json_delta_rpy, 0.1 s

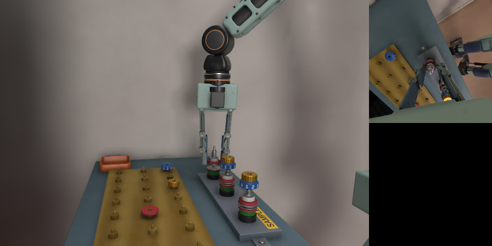R 359 -274 926, 0 -1 -100, -97 25 -1, 33. Base. Camera 568 377 1125, -19 -97 -17, -98 20 1

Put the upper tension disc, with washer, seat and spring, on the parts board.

{"arm": {"position": {"x": 0.1, "y": 0.1, "z": 9.7}, "grip": 0.00}}
